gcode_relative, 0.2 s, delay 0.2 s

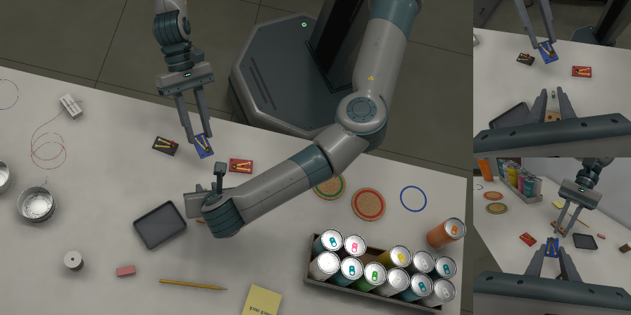R 621 397 96, 1 80 -60, 99 9 13, 34. L 644 516 50, -11 -51 -85, -98 21 0, 26. Camera 856 904 1305, -23 -32 -92, -92 37 10

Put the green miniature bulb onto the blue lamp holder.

T1 G91 G1 X0.0 Y0.1 Z0.0 A0.0 B0.0 C0.0 S0.2
T2 G91 G1 X0.0 Y0.1 Z0.0
